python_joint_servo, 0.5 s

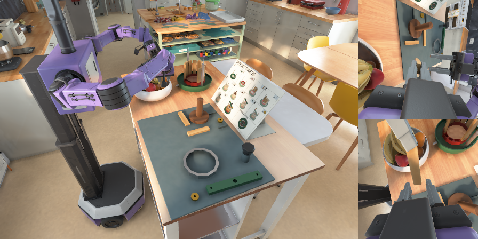R joints 111 43 76 104 -34 -64 -24, 485 -23 1143, -1 63 -78, 100 3 1, 38. L joints 93 64 98 124 -66 -59 81, 481 80 1167, 35 -65 -67, -7 -73 68, 11. Torso joints 827. Base. Camera 401 -1021 1674, 13 76 -64, 98 -18 -1
right.servo_j([1.935, 0.751, 1.319, 1.814, -0.588, -1.119, -0.425])
right.gripper.move(0.038)
left.servo_j([1.631, 1.110, 1.707, 2.168, -1.156, -1.025, 1.413])
left.gripper.move(0.011)
torso.move(0.827)
base.move(0.000, 0.000, 0.000)

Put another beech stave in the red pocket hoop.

right.servo_j([1.967, 0.534, 1.205, 1.518, -0.605, -1.483, -0.418])
right.gripper.move(0.035)
left.servo_j([1.563, 1.041, 1.806, 1.827, -0.838, -1.336, 0.775])
left.gripper.move(0.000)
torso.move(0.828)
